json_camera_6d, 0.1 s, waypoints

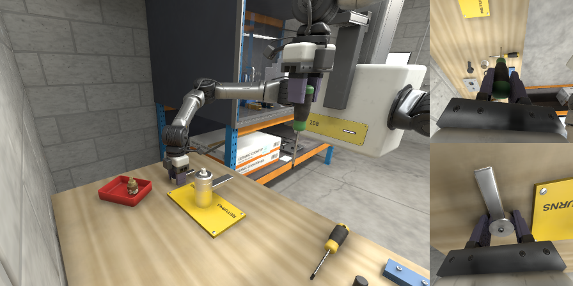R -146 136 785, -2 93 36, 66 28 -70, 43. L 193 -103 446, 0 94 35, 90 -16 42, 28. Base. Camera 426, 2 -93 -36
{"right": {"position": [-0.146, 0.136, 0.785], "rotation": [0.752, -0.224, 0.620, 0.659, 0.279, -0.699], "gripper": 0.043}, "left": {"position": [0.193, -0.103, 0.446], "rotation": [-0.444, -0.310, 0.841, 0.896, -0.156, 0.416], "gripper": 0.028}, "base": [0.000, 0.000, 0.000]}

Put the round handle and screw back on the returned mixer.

{"right": {"position": [-0.138, 0.080, 0.752], "rotation": [0.753, -0.224, 0.618, 0.657, 0.278, -0.700], "gripper": 0.033}, "left": {"position": [0.193, -0.104, 0.447], "rotation": [-0.444, -0.310, 0.841, 0.896, -0.156, 0.416], "gripper": 0.000}, "base": [0.000, 0.000, 0.000]}
